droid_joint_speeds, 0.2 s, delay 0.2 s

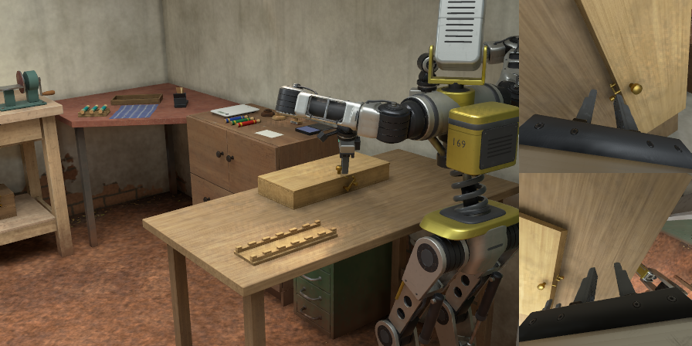R joints 124 53 -114 122 -71 83 -66, 358 -199 241, 0 0 -100, -77 -64 0, 31. L joints 99 34 -112 113 -104 61 -40, 439 82 121, 26 -13 -96, 80 -52 29, 32. Torso joints 423. Base. Camera -1274 1376 833, 83 -46 -32, -50 -87 -4

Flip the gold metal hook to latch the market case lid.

[0.00, 0.00, 0.00, 0.00, 0.00, 0.00, 0.00, 0.71, -0.10, -0.82, 0.06, -0.92, 0.59, 0.68, -1.32, 0.71, 0.000, 0.000, 0.000, 0.00]
